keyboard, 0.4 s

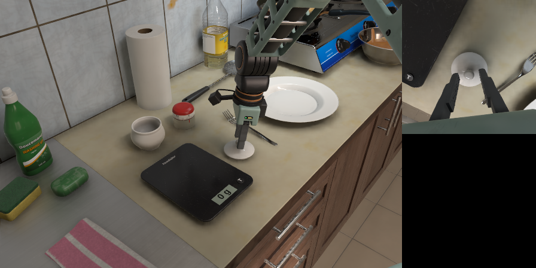R 73 550 702, -14 99 0, -4 0 100, 36. Camera 579, -2 59 80, 100 4 0

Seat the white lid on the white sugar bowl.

> a1 f7
